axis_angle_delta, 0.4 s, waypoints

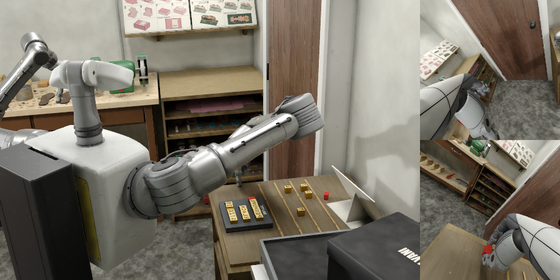R 645 5 35, 0 0 -100, 81 59 0, 9, tips 16 33 134, 16 69 135, 7 47 80, -11 44 71. L 381 558 338, 0 0 -100, -100 0 0, 104, tips 9 10 133, 25 -112 135, 6 -113 135, -11 -113 131. Camera -527 -882 823, 70 60 -39, 64 -77 -5

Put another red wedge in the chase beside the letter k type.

right position: 0.0 0.0 0.1; gripper: 0.0; thumb: 0.2 2.0 -0.7; index: 0.3 -1.9 -0.7; middle: 0.0 0.0 -0.3; ring: 0.0 0.0 -0.3
left position: 0.0 0.0 0.0
